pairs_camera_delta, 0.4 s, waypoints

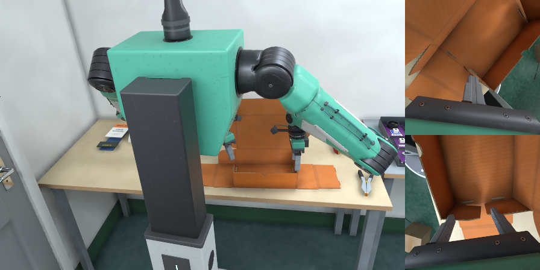R 389 113 1405, 9 90 44, 12 -44 89, 76. L 124 93 1446, 33 87 36, 34 25 -91, 0. Base. Camera 925, -9 -86 -50

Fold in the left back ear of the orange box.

R: position x=+0 y=+7 z=+3 rotation rx=+0.4 ry=-0.1 rz=+0.1 grip=+1 | L: position x=-47 y=-9 z=+27 rotation rx=-17.6 ry=-22.3 rz=-33.0 | base forward=+0 left=+0 turn_left=+0.0
